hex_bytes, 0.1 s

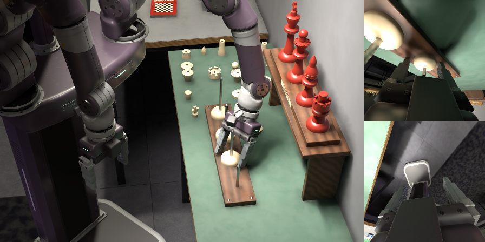R -197 961 911, 0 100 0, -64 0 -77, 94. L 115 1127 1119, -29 91 -31, 72 -1 -70, 73. Base. Camera 1163, -1 66 75, 100 2 0

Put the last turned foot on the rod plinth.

8008008008008008000007D58017AB80080080038A800800800
